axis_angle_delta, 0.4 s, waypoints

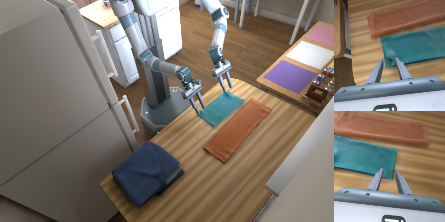R 604 -186 832, 50 0 -86, -1 -100 0, 45. L 625 69 831, 50 -7 -86, -14 -99 0, 45. Base. Camera 1173 -855 1882, -53 38 -76, 69 71 -12

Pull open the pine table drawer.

right position: -0.7 -0.3 3.5; rotation: 0.31 0.01 -0.95 0.1
left position: -0.6 0.4 3.5; rotation: 0.82 0.47 0.34 0.1
base: 0.0 0.0 0.0
